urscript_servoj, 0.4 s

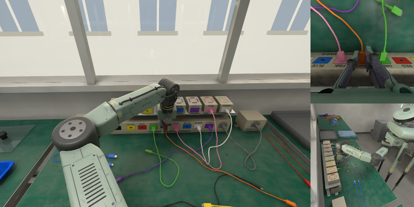R joints -57 98 87 92 -92 -87 -52, 793 108 63, 13 4 -99, -28 96 0, 16. Torso joints 596. Base. Camera 241 22 567, 82 21 -54, 25 -97 0
servoj([-0.9961, 1.7099, 1.5250, 1.6103, -1.6062, -1.5259, -0.9008])
rq_move(221)
set_torso([0.596])
set_base([0.000, 0.000, 0.0000])

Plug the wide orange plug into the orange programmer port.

servoj([-1.0137, 1.7102, 1.5193, 1.6463, -1.5851, -1.5108, -0.9211])
rq_move(255)
